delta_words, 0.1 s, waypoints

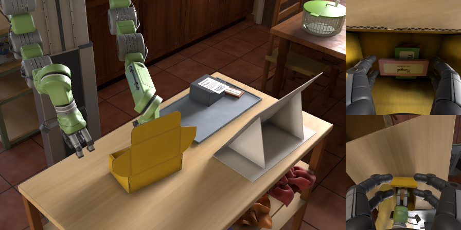R -263 877 1023, 18 98 -2, -55 12 82, 40, tips 19 -28 131, 18 28 131, -18 28 131, -18 -28 131. L -58 1029 1134, 0 100 0, 82 0 57, 120, tips 19 69 147, 18 -68 147, -18 -67 147, -18 68 147. Base. Camera 1068, 1 59 81, 100 -3 0

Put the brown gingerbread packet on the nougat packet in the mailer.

R right 0 cw 1i500500500m500500500r500500500 L right 10 up 90 away 10 close 10t500494499i500505499m500505499r500495500 B500500500
